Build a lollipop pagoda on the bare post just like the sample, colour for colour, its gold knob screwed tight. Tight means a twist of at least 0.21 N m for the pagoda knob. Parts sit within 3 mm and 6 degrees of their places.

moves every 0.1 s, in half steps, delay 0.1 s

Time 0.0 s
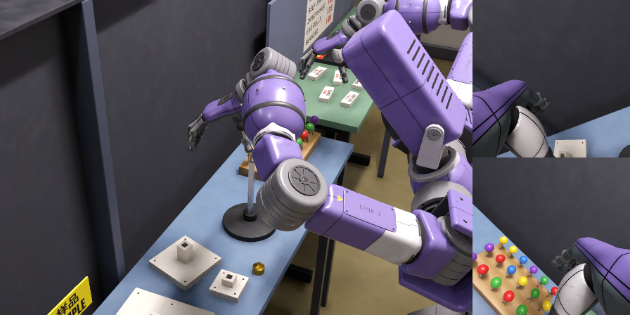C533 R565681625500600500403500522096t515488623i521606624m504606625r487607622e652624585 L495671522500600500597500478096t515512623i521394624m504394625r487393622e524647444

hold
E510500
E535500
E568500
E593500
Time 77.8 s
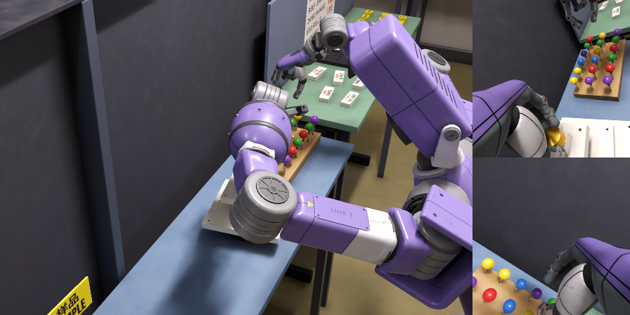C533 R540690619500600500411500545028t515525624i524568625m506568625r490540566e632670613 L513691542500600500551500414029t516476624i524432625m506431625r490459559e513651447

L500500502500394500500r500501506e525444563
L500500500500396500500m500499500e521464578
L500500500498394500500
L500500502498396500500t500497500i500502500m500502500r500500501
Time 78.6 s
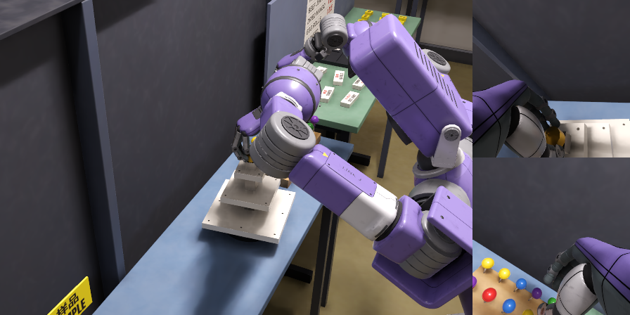C533 R540690619500600500411500545028t515525624i524568625m506568625r490540566e632670613 L513690542500600501591500541023t514473625i524435625m506434625r490460566e523642478

L502502500498464498500t502482494i499506497m500507497r500500497
L502498500500486500500t503474490i499512496m500512495
Lt503473489i498512496m500513495r500500497
Lt503472489i498514496m499515495r500500497
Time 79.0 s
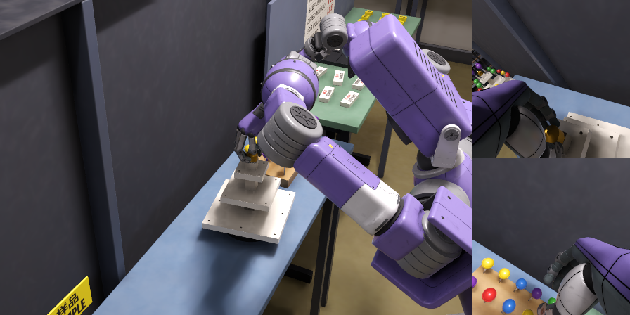C533 R540690619500600500411500545028t515525624i524568625m506568625r490540566e632670613 L513691543500600501583500555018t515469623i524436624m507434624r490460563e526641482

L500498498500502500500
L500498498500516500500t503474490i498513496m499514495r500500497
L500500500500536500500t503476491i498510497m500511495
L500500500500566500500t501480493i499508497m500509496r500499497
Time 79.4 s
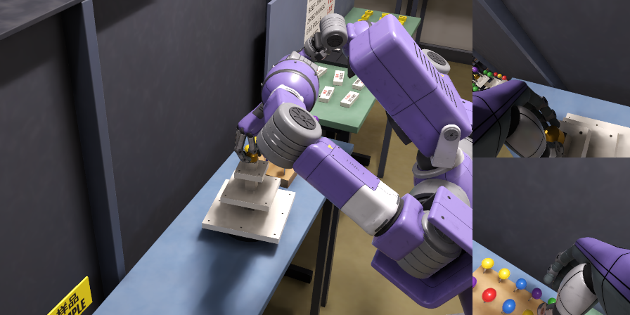C533 R540690619500600500411500545028t515525624i524568625m506568625r490540566e632670613 L513691542500600500589500545018t516470624i523437625m506436625r490460559e525641479

L500500500500590500500t500483495i499506498m500507497e472500430
L500500500500602498500t500486496m500506498r500499498
L498500500500602500500i499505499r500499499e469516412
L498500500500604500500t500487496m500506498r500499499
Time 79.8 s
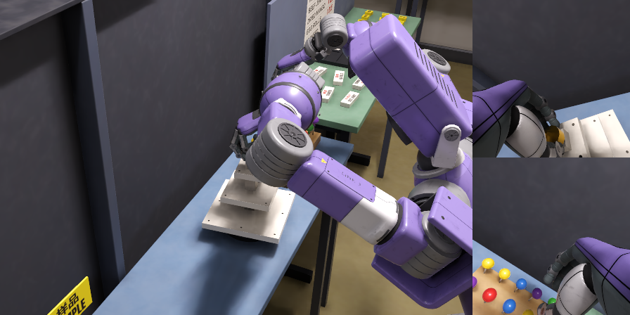C533 R540690619500600500411500545028t515525624i524568625m506568625r490540566e632670613 L513691542500600500598500479019t516470624i523437625m506435625r490458557e519642463

L500500500502606500500t500486496r500499499
L498500500502602498500r500499499e475546423
L498500500502604498500
L498500500500604500500
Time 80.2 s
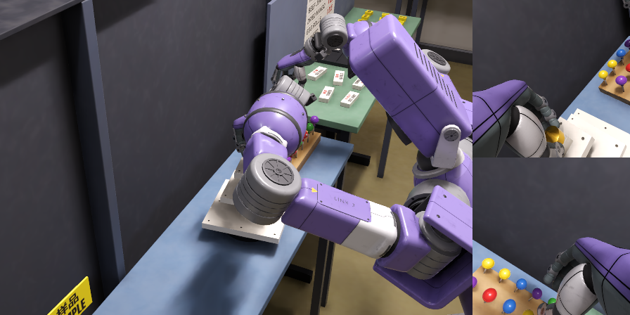C533 R540690619500600500411500545028t515525624i524568625m506568625r490540566e632670613 L513691542500600499557499418019t516470624i523437625m506435625r490457556e513651448

L498500500502606500500t499487496i499504499m500505498
L498500502502604498500t499488496
L498500502502602498500t499491497i500503499m500504498
L498500502502588498500t500497499i500501499m500501499e493532540
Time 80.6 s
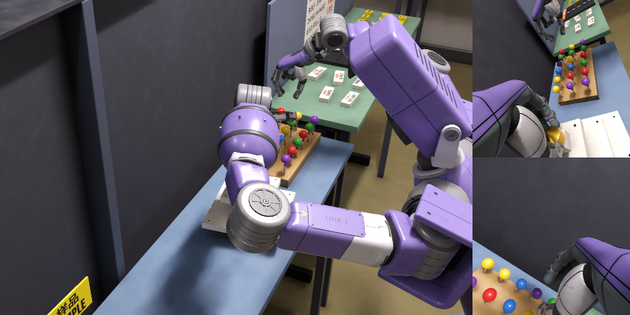C533 R540690619500600500411500545028t515525624i524568625m506568625r490540566e632670613 L513691542499600500487500401019t516471624i523437625m506435625r490457555e510663447

L499498504500564498500t500501500i500499500m500499500
L499498504500522498500m500498500
L500500502500478498500t499501500i500498500m500498500
L500502500500436498500t499501500i500497500m500497500
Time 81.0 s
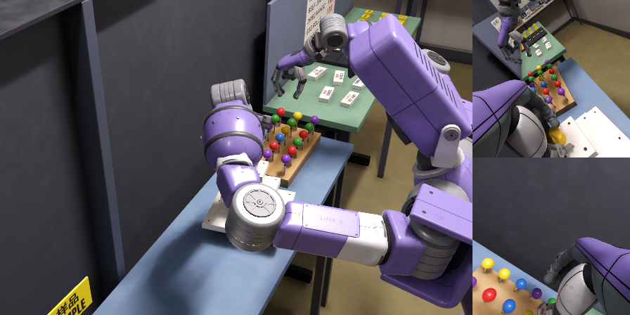C533 R540690619500600500411500545028t515525624i524568625m506568625r490540566e632670613 L513691542500600500467500405024t517474624i523435625m506434624r490457555e510664450

L502502500498410500500t499501500
L502500500500400500500e514446475
L502498502500396500500t499501500i500499500r500501503
L500500502502394500500r500502505
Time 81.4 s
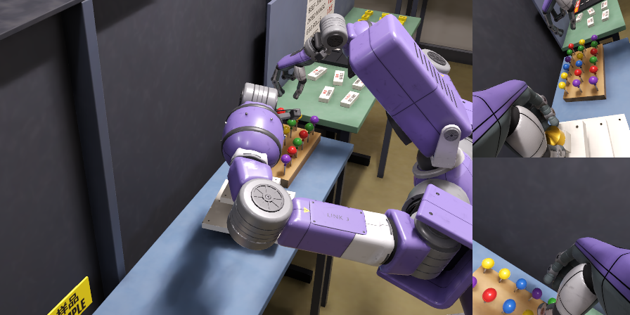C533 R540690619500600500411500545028t515525624i524568625m506568625r490540566e632670613 L513691542500600499534499406027t516475624i523433625m506432625r490457556e512654446

L500500502500394500500e522440543
L500500502500394500500i500499501m500499501r500501505
L500498500500394500500t500501500r500501505
L500500500500396500500i500499500e531460584
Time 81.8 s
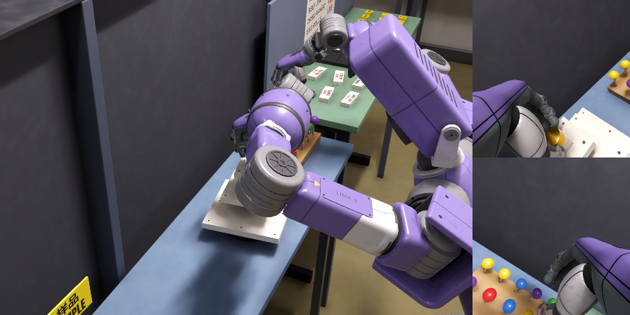C533 R540690619500600500411500545028t515525624i524568625m506568625r490540566e632670613 L513691542500600501589500455029t515475624i524431626m506431625r490460563e517644457

L500500500498396500500t500497500i500503500m500503500r500500503
L502500502498396500500t500495500i500505500m500505500r500500502
L502502502498398498500m500505500e536490589
L502502500498412498500t500497499i500501499m500501499
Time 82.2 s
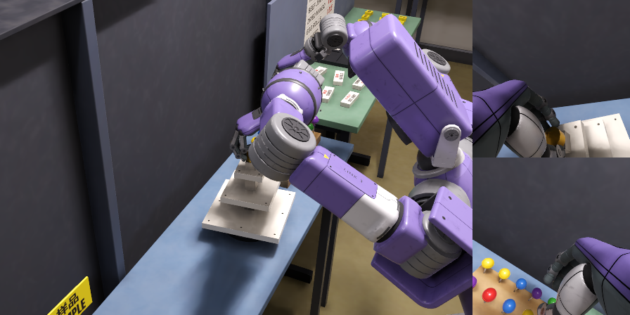C533 R540690619500600500411500545028t515525624i524568625m506568625r490540566e632670613 L513691542500600501596500527023t515473625i524435626m506435626r490460566e523639475

L502500500498436500500t501488497i499504498m500504498r500500498
L502502500498478500500t502481494i499507497m500507496r500500497
L500500500498522500500t502478492i499510497m499511495
L500500498500564500500t503476491i499511497m499513495r500500497
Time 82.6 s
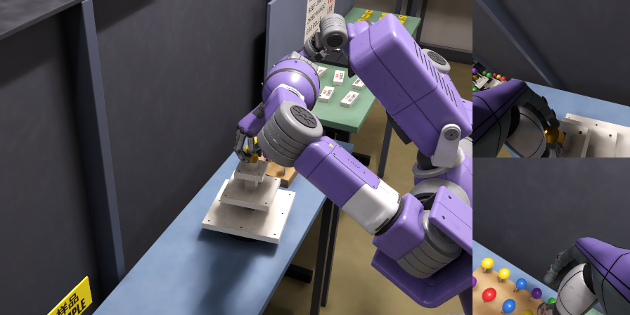C533 R540690619500600500411500545028t515525624i524568625m506568625r490540566e632670613 L513691543500600500589500545019t516470624i523437624m506435624r490460563e525640480

L500500498500590500500t502474490i498513496m499514495r500500497e473496425
L500500498500602498500
L500500500500604498500t501476491i498511496m500512495r500500497
L500500500502608500500t500479493i499510497m501510496e466532406
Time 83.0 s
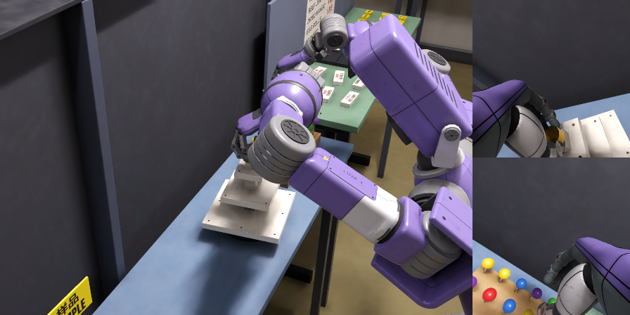C533 R540690619500600500411500545028t515525624i524568625m506568625r490540566e632670613 L513691542500600500598499479018t517470624i523437624m505436625r490460560e519641463

L500500500502606500500t499482494i499508498m501508497r500499497
L498500500500606500500t499484495i499507498m500507497
L498500500500608500500t498486496i499506499m500506498r500499498e477552437
L498500500502604500500t499488497i499504499r500499499
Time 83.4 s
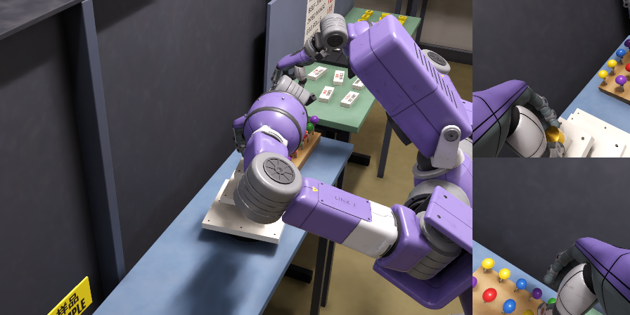C533 R540690619500600500411500545028t515525624i524568625m506568625r490540566e632670613 L513691542500600499557499418018t516470624i524437625m506436625r490459557e514650448

L498500500502604500500t498488497m500505499r500499499
L498500500502606500500t498489497i499503499m500504498r500499499
L498500500502602498500t499492498i500502499m500503499
L498500502502590498500t500497499i500501499m500501499e492538534
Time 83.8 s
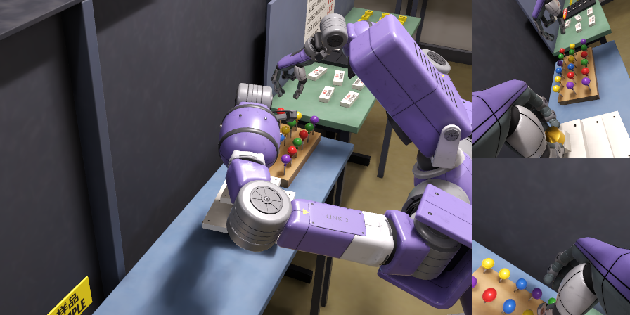C533 R540690619500600500411500545028t515525624i524568625m506568625r490540566e632670613 L513691542500600499487499401019t516471624i523437625m506435625r490458556e510662448

L498500502502568500500t500501500i501500500m500499500r500501501
L498500502502538500500t500501500i500499500
Lt499502500i500498500m500498500
L500500502500504500500t499502500i499497500m500497500
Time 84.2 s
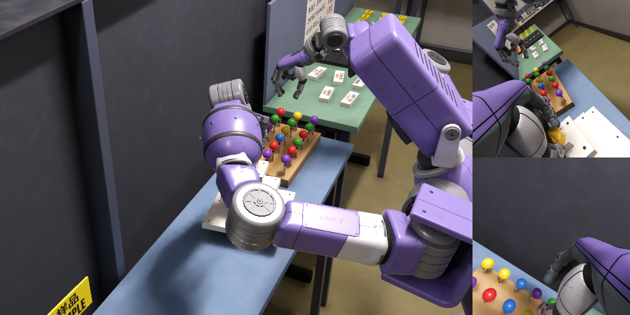C533 R540690619500600500411500545028t515525624i524568625m506568625r490540566e632670613 L513691542500600500457500410023t517474624i524435625m506434625r490459557e510665452

L500500502500502500500t499502500i500497500m500497500
Li500498500
L500500500500496500500t499501499
L500500500500484500500
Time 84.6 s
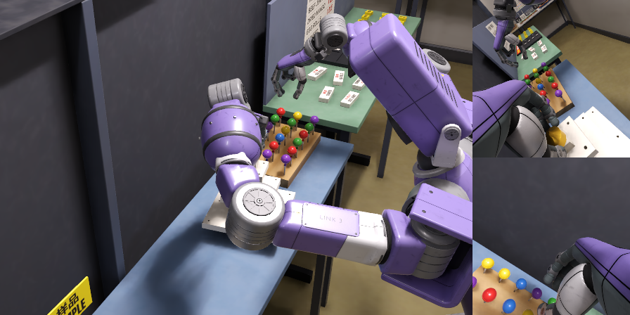C533 R540690619500600500411500545028t515525624i524568625m506568625r490540566e632670613 L513691542500600500457500410028t516476624i524433625m506432625r490459557e510665453

L500502500500464500500t499500500
L500502500500436500500i500499500r500500501
L500498500500412500500r500501504e512452461
L502498498500400500500r500501506
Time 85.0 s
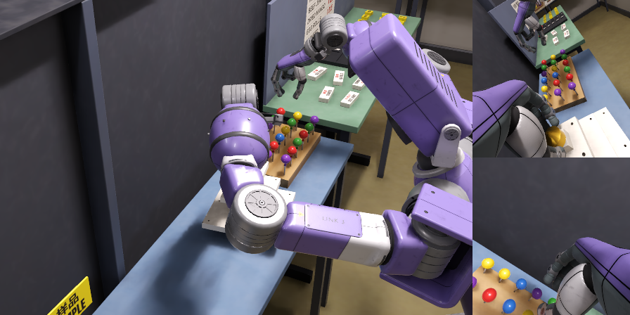C533 R540690619500600500411500545028t515525624i524568625m506568625r490540566e632670613 L513691542500600499498499400029t515476624i524432625m506431625r490459558e511660446

L502498500500396500500i500499500m500499500r500501506
L502500502502396500500r500500505
L500500502500394500500
L500500500500394500500r500500502
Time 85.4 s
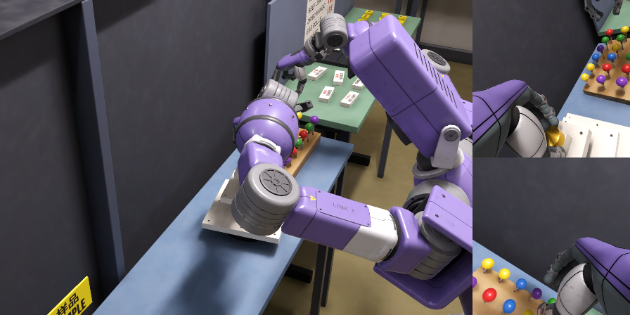C533 R540690619500600500411500545028t515525624i524568625m506568625r490540566e632671613 L513691542501600500566500425030t515476624i524431625m506431625r490460565e514648449

L500498502500394500500e520466580
L500500502500394500500
L500502502498396500500t500497500i500501500m500502500
L500502500498396500500t500495500i500503500m500504500
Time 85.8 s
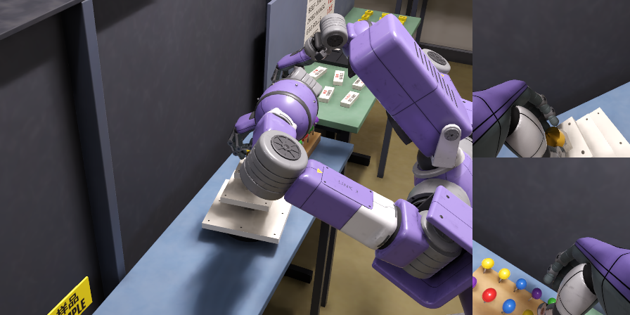C533 R540690619500600500411500545028t515525624i524568625m506568625r490540566e632670613 L513691542500600501599500489029t515475624i524431625m506431625r490460566e519643466

L502500500498396500500m500504500e536490591
L502500500498412498500t499500500i500503500m500504500
L502500500498438498500t500499499i500499500m500499500e529490552
L502502500498478498500t501490497i499502499m500504498r500500499e521480519
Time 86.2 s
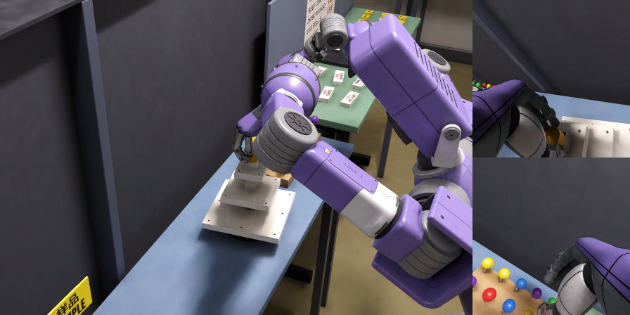C533 R540690619500600500411500545028t515525624i524568625m506568625r490540566e632670613 L513691542500600501587499549024t515473624i524434625m506434625r490460566e525641480

L502498500500520500500t502477493i499508498m500509496r500500497
L500498500500562500500t504468487i498515495m499516493
L498500500500590500500t503469487m499516493r500500497
L498500498500604500500m499516493r500500497
